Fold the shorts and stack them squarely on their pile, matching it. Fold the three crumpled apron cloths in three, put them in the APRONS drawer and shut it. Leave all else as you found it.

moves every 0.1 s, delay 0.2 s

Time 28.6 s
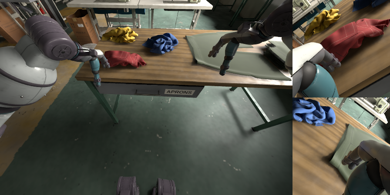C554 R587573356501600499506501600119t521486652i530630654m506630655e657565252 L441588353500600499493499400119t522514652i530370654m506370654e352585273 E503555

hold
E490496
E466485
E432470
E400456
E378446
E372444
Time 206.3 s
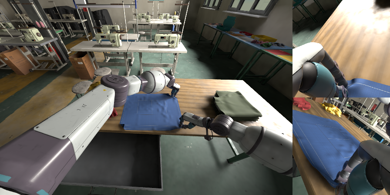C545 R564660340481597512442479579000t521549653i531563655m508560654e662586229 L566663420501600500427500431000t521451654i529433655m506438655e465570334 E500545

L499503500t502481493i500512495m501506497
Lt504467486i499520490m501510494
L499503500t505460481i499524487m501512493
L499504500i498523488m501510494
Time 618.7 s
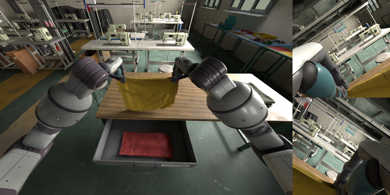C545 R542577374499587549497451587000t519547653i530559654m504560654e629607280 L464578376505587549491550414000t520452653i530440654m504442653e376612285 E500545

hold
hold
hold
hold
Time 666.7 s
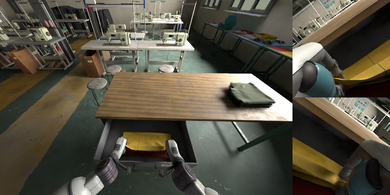C545 R537687310501596530503470595000t520550654i528568655m504565655e607638177 L460688314502596529493529404000t519446652i529429653m506431653e370631198 E500545

Rt501476500i503519500m500519500 Lt502527502i501481501m500482502
Rt501473500i501522500m501519500 Lt502530502i500480502m500483502
Rt500482500i501513500m500513500 Lt500518501i500489501
Rt500495500i500504500m500506500 Lt500506500i500498500m500497500
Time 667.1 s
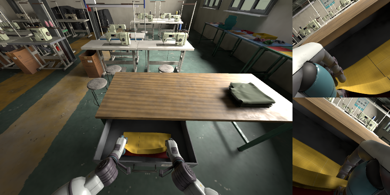C545 R537687310501596530503470595025t522536653i530582655m505582655e607638177 L460688314502596529493529404027t522463653i530416654m506416654e370631198 E500545

Li500501500
Lt500499500
hold
hold
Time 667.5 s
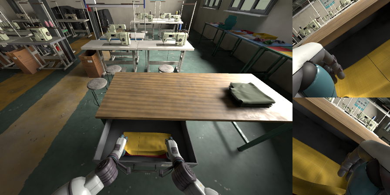C545 R537687310501596530503470595044t522526653i530590655m506590654e607638177 L460688314502596529493529404044t522475653i530410654m506410654e370631198 E500545

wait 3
R504500500 L496500500
R509500500 L491500501
R514499499 L486500501
R516499499 L484499501
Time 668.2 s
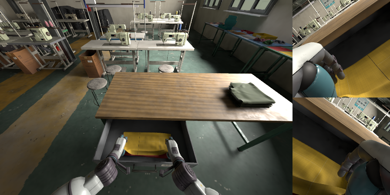C545 R539687310501596530503470595044t522526653i530590655m506590654e608637177 L458688314502596529494529404043t522474653i530410654m506410654e369630198 E500545

R520499499 L481499500
R523499499 L479499501e482483500
R524499499e521485499 L478499500e482482500
R523498500e520485500 L479498501e484483500
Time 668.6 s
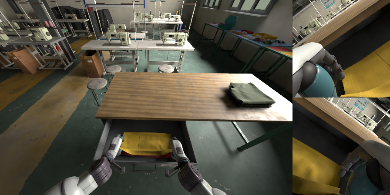C545 R546686310501596530503470595044t522526653i530590655m506590654e613634176 L452687315502596529494529404043t522474653i530410654m506410654e365626197 E500545

R518496500e517488501 L483496501e487486500
R514490501 L488491502e488488502
R510485501 L491485502e488488504
R508478502 L493478502e487487505
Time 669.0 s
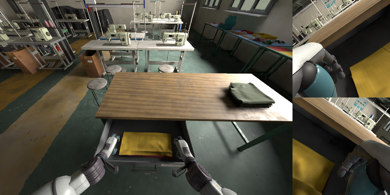C545 R554685310501596530503470595044t522526653i530590655m506590654e621628176 L444686315502596529493529404043t522474653i530410654m506410654e358619197 E500545

R506476503 L494476503501500500500e488487506
R503477503501500499500 L496477503
R502477504 L497477504502500500500
R502478504502500500500 L498478504502500500500
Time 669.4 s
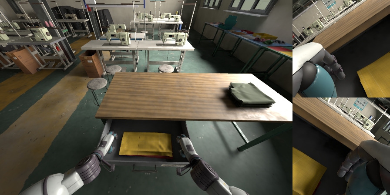C545 R557676311501595530503470595044t522526653i530590655m506590654e626624177 L441677316502596530493530405043t522474653i530410654m506410654e353614199 E500545

R502479505503500500500 L498479504503500500500
R502479505503500500500 L498479506503500500500
R501479506503500500500e506497507 L498479506503500500500
R501479507 L498479507503500500500
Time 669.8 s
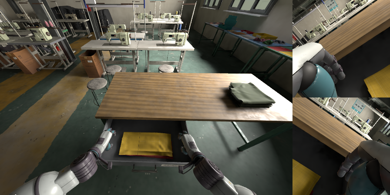C545 R558667313501594533503467594044t522526653i530590655m506590654e629622179 L440668318502594533493533406043t522474653i530410654m506410654e351611201 E500545

R501481507502500500500 L499481506
R501483507502500500500 L499484506502500500500e496495506
R500487505502500500500 L500487505502500499500e497497505
R500490504 L500490504e498498503
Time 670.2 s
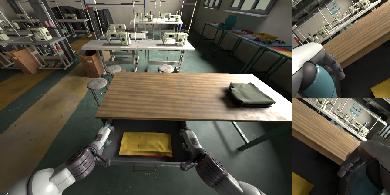C545 R559659315501593536503464593044t522526653i530590655m506590654e631621181 L439660321502593536493536407043t522474653i530410654m506410654e349609202 E500545

L500495502501500500500e500500502
Le500499501
hold
hold
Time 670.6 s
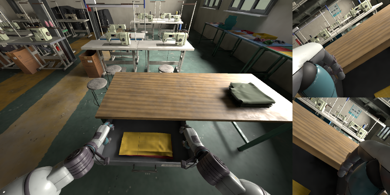C545 R559655317501593537503463593044t522526653i530590655m506590654e632621183 L440656322503593538494538408043t522474653i530410654m506410654e348607204 E500545

B499500500
B492502500
B478507500
R499498498 B462512500
B450515500
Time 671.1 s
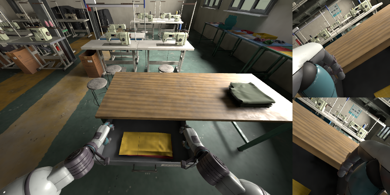C545 R559656316501593537503463593044t522526653i530590655m506590654e631621180 L439657322503593537494537407043t522474653i530410654m506410654e347607201 E500545

B445516500
B446516499
B454514499
R501502503500500500500 B466510500
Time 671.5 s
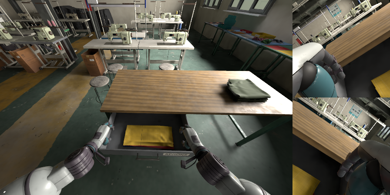C544 R559655317501593537503463593044t522526653i530590655m506590654e631622182 L440657323503593538494538408043t522474653i530410654m506410654e347608202 E500545

B482505500
hold
hold
hold
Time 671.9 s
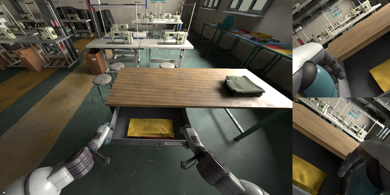C544 R559655317502593538503462592044t522526653i530590655m506590654e632622185 L440656323503592538494538408043t522474653i530410654m506410654e348608205 E500545

hold
hold
hold
hold
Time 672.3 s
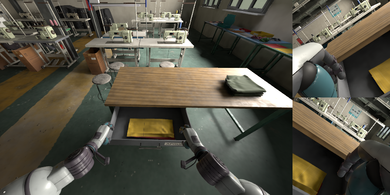C545 R559655317501593537503463593044t522526653i530590655m506590654e632621183 L439657322503593538494538408043t522474653i530410654m506410654e348607203 E500545

hold
hold
hold
R493501495502500500500t500504500i500497500m500498500
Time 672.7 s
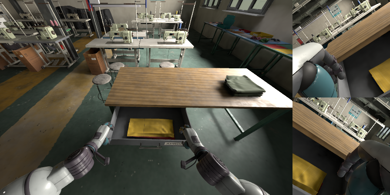C545 R559655317501593537503463593044t522526653i530590655m506590654e632621183 L439657322503593538494538408043t522474653i530410654m506410654e348607203 E500545

R485503491504500500500t500507500i500494500m500495500
R476506487506500500500i500494500m500495500
R471508485508500500500m500495500
R465511483509500500500t500505499i500496499m500498500e456517465
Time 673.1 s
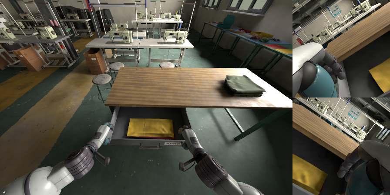C545 R556656315501592540503460592038t522529654i530587655m506588654e628623180 L439657322503593538494538408043t522474653i530410654m506410654e347607204 E500545

R463513482510500500500t499500500i500499500m500498500
R462515484510499500500t500499500
R461516486510499500500e444510464
R459519487509500500500t500499500e442509467
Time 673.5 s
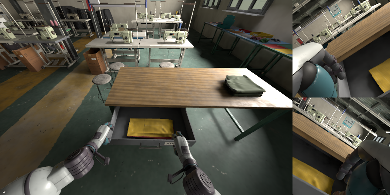C545 R542659309502586550503450586028t522535653i530582654m506584654e610630166 L439657322503593538494538408043t522474653i530410654m506410654e348607204 E500545

R458521488509500500500e439506470
R458523489509500500500e441504474
R460525490509500500500e454503484
R464527492509499500500e485508504
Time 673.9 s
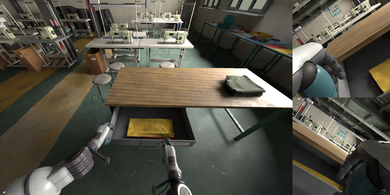C545 R526666304502579561503439579030t521533653i530583655m506583654e586634153 L439657322503593538494538408043t522474653i530410654m506410654e348607204 E500545

R470527495509499500500e515513525
R480526500508499500500e526516536
R487523506507500500500e518515533
R492521511505500500500e506512525
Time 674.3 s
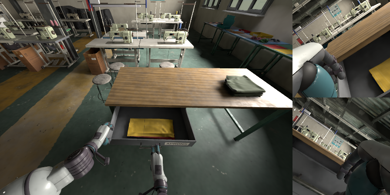C545 R511677301503571571502429570030t521533653i530583655m506583654e577637153 L440657322503593538494538408043t522474653i530410654m506410654e348607204 E500545

R495516512503499500500
R498509508
R500503503500500500500
hold
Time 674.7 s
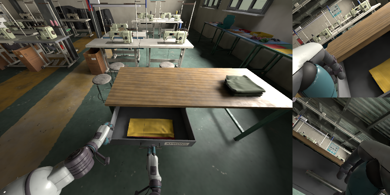C545 R506685305503564577502423564030t521533653i530583655m506583654e581643165 L440657323503593538494538408043t522474653i530410654m506410654e348608204 E500545

hold
R500502503
R501504506
R501505508
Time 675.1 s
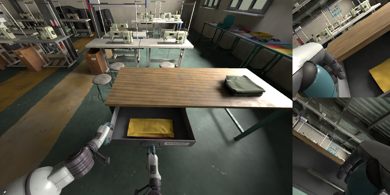C545 R506686306503564577502423564030t521533653i530583655m506583654e581643166 L439657323503593538494538408043t522474653i530410654m506410654e348608204 E500545

R501505508
R500504507
R500504506
R501503504
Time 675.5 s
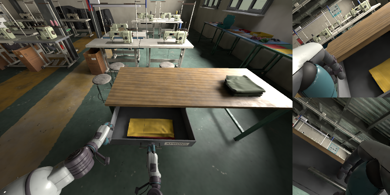C545 R506688309503564577502423564030t521533653i530583655m506583654e581645168 L439657323503593538494538408043t522474653i530410654m506410654e348608204 E500545

hold
hold
hold
Rt500504500i500496500m500497500
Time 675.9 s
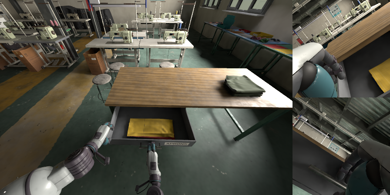C545 R507689311503564577502423564030t521533653i530583655m506583654e580645169 L440657323503593538494538408043t522474653i530410654m506410654e348608204 E500545

Rt500505500i500494500m500495500
Rt500505500i500494500m500495500
Rt500505500i500494500m500495500
Rt500504500i500494500m500495500
Rt500504500i500494500m500495500
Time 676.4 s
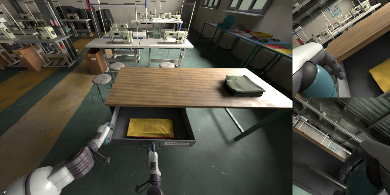C545 R507689311503564577502423564021t522537653i530578655m506579654e580645169 L440657323503593538494538408043t522474653i530410654m506410654e348608204 E500545

Rt500504500i500494500m500495500
Rt500505500i500499499m500495500
Rt500505500m500499500
Rt500502499i500494498m500498499
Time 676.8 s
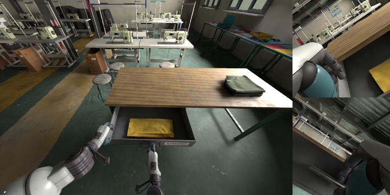C545 R507689311503564577502423564010t522542653i530572656m506573655e580645169 L440657323503593538494538408043t522474653i530410654m506410654e348608204 E500545

Rt500508497i500489498m500496498
Rt501514495i499485496m500493497
Rt501517494i499485495
Rm501493497
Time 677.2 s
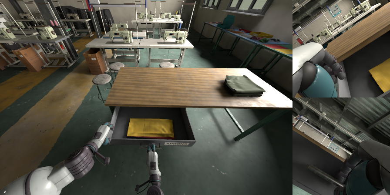C545 R507689311503564577502423564007t522544653i530571655m506572655e580645169 L440657323503593538494538408043t522474653i530410654m506410654e348608204 E500545

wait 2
R500500501
R500500505
R500499510
R500499516
